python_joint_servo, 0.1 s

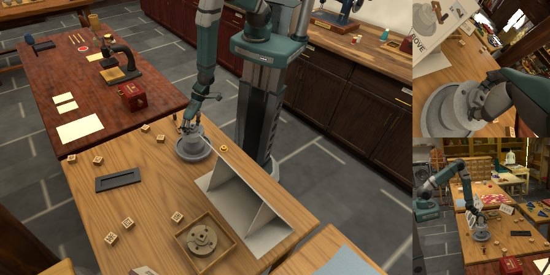R joints 4 52 124 -32 -2, 520 -21 152, -2 -2 -100, 100 -5 -2, 45, tips 16 16 124, 22 76 125, 4 76 125. Torso joints 870. Base. Camera 1170 599 958, -55 -46 -70, -63 78 -1
arm.servo_j([0.077, 0.902, 2.173, -0.560, -0.036])
arm.gripper.move(0.045)
arm.move_thumb(0.016, 0.016, 0.124)
arm.move_index(0.022, 0.076, 0.125)
arm.move_middle(0.004, 0.076, 0.125)
torso.move(0.870)
base.move(0.000, 0.000, 0.000)

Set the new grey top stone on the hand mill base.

arm.servo_j([0.079, 0.931, 2.162, -0.579, -0.037])
arm.gripper.move(0.030)
arm.move_thumb(0.019, 0.050, 0.115)
arm.move_index(0.020, 0.053, 0.119)
arm.move_middle(0.005, 0.065, 0.122)
